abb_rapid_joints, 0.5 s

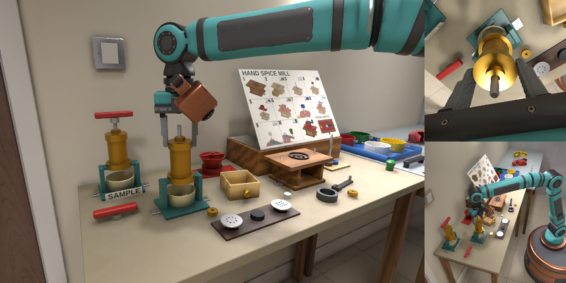R joints -60 15 79 0 85 -119, 440 654 178, 0 0 -100, -2 -100 0, 59. Camera -158 638 344, 96 -10 -27, -10 -99 1
MoveAbsJ [-59.9,15.4,78.9,-0.1,85.2,-119.2], vmax, fine, tool0;
g_MoveTo 58.9;

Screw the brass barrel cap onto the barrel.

MoveAbsJ [-59.9,15.4,79.0,0.1,85.1,-48.7], vmax, fine, tool0;
g_MoveTo 49.0;
